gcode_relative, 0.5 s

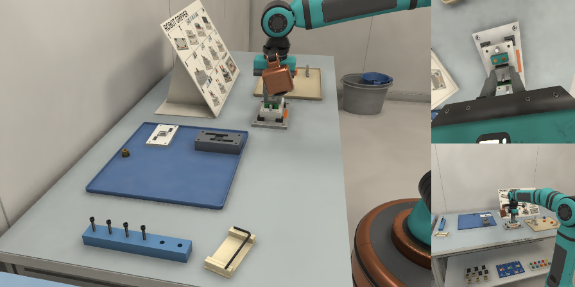R 581 175 55, 1 -1 -100, -97 -23 0, 27. Camera 254 1189 495, 39 -78 -48, -90 -44 -2

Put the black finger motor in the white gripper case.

G91 G1 X0.0 Y-0.1 Z-1.3 A0.0 B0.0 C0.0 S42.3
